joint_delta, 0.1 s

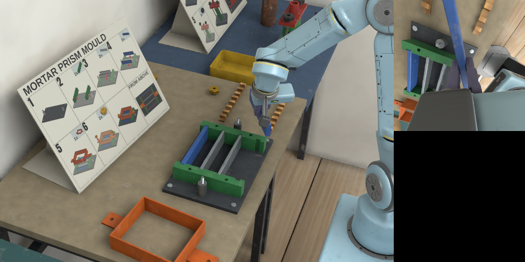R joints 49 14 39 128 -51 40 67, 438 -144 916, 17 -27 -95, -84 -55 0, 12. Torso joints 413. Camera 102 1130 1893, 29 -72 -63, -92 -39 2

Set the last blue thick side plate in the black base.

R377494482502478591710488
